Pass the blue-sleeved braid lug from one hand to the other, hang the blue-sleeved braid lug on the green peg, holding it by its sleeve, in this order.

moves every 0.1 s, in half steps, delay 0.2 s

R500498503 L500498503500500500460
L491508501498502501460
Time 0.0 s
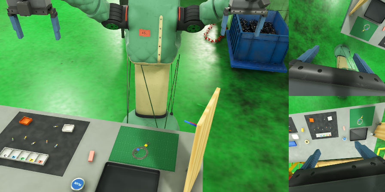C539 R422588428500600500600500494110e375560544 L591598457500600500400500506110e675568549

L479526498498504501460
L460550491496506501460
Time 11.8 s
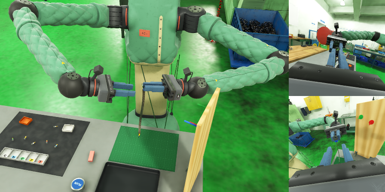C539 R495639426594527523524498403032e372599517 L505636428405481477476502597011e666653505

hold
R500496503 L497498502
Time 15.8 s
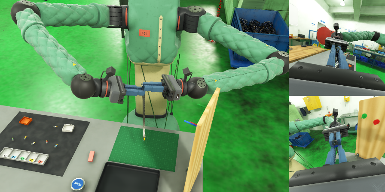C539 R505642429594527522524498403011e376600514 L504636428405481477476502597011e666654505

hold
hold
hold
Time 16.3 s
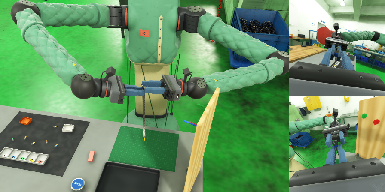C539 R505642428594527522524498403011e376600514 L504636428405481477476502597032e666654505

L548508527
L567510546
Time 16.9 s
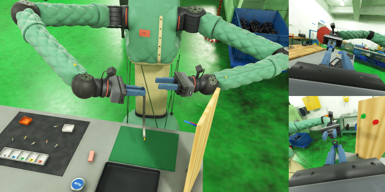C539 R506642428594527520522498402011e376600514 L519639439405481476476502597032e678655516

R578496462505544514500e562444481 L531488590
R583496461503546515500e572438481 L527486584
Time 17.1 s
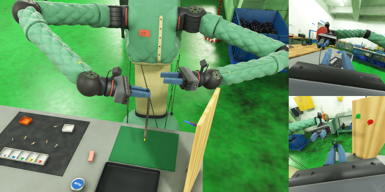C539 R512642424595531510511500401011e378597513 L524638448405481476476502597032e684655524

R581498463501548516500e584434480 L519488569
R582500460503548515500e601424480 L511490554
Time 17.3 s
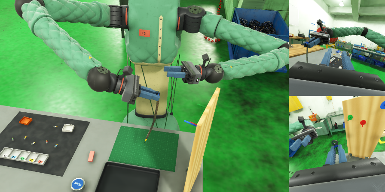C539 R521641420593535496495502400011e383591513 L527637457405481476476502597032e689656531

R575498460503546515500e615422483 L503494532
R571500462502540513500e621430484
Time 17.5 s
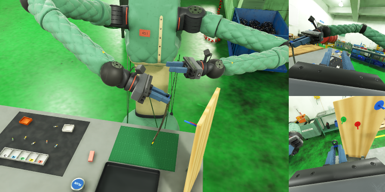C539 R528642417591540484482502402011e391583512 L529636463405481476476502597032e692656536

R557500470501530509500e609450485
R544500476501518504500
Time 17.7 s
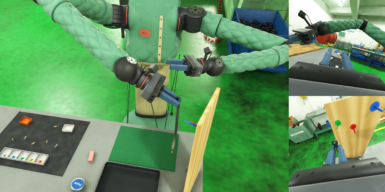C539 R536642412585545471466502406011e402574511 L530636467405481477476502597032e693656538

R525498487 L495496503
hold
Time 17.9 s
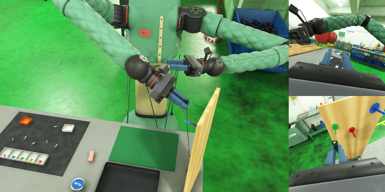C539 R544642408578548461454501411011e413567510 L530636466405481477476502597032e693656538

R497496502
hold
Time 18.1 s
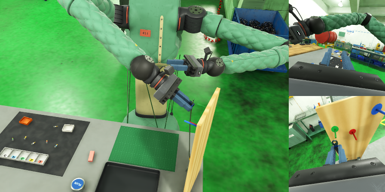C539 R547642406577548459453501412011e417566510 L530636467405481477476502597032e693656538

hold
R501496502
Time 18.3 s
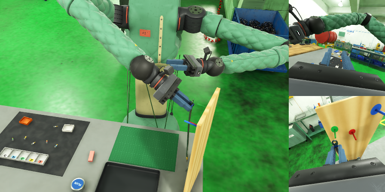C539 R546642406578548459453501412011e417566510 L530636467405481477476502597032e693656538

L500498503
hold
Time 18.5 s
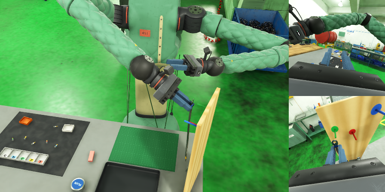C539 R547642407578548459453501412011e417566510 L530636467405481477476502597032e693656538

hold
hold
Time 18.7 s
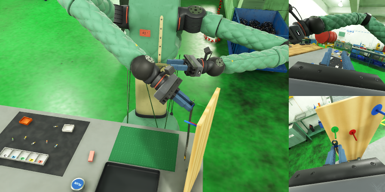C539 R547642406578548459453501412011e418566509 L530636467405481477476502597032e693656538

hold
hold
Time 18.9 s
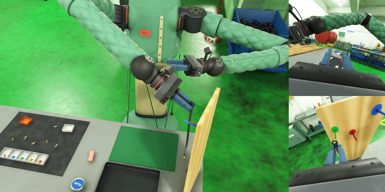C539 R547642406578548459453501412011e418566509 L530636467405481477476502597032e693656538

hold
hold
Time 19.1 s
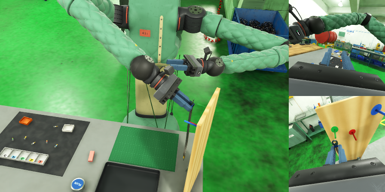C539 R547642406578548459453501412011e418566509 L530636467405481477476502597032e693656538

hold
hold
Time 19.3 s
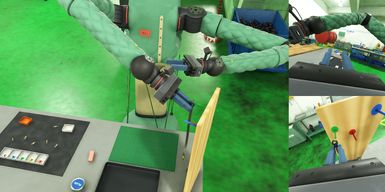C539 R547642406578548459453501412011e418566509 L530636467405481477476502597032e693656538

hold
hold
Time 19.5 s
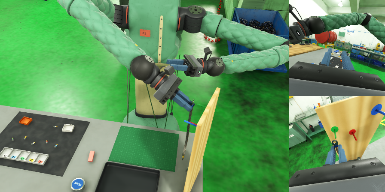C539 R547642406578548459453501412011e418566509 L530636467405481477476502597032e693656538

R502498499
R505500494
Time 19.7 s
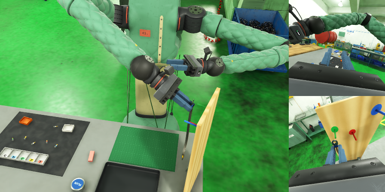C539 R547642406578548459453501412011e418566509 L530636467405481477476502597032e693656538

R507500493
R507500495
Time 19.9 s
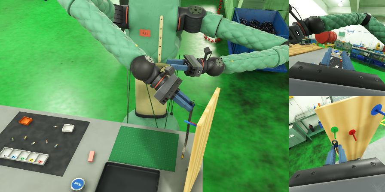C539 R547642406578548459453501412011e418566509 L530636467405481477476502597032e693656538

hold
hold
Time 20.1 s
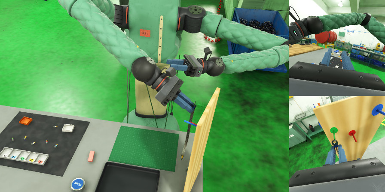C539 R548643405578548459453501412011e419567508 L530636467405481477476502597032e693656538

hold
hold
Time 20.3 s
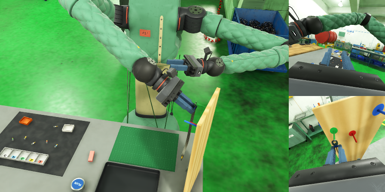C539 R549643404578548459453501412011e420567508 L530636467405481477476502597032e693656538

hold
hold
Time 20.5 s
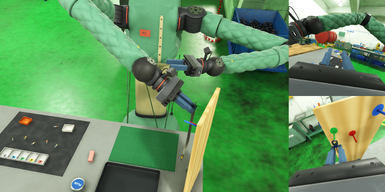C539 R548643404578548459453501412011e420567508 L530636467405481477476502597032e693656538

R497494502
hold
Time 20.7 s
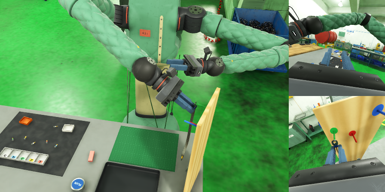C539 R548643405578548459453501412011e420567508 L530636467405481477476502597032e693656538

hold
hold
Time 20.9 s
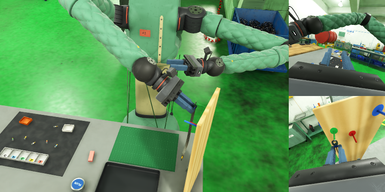C539 R548643404578548459453501412011e420567508 L530636467405481477476502597032e693656538

hold
R503498500
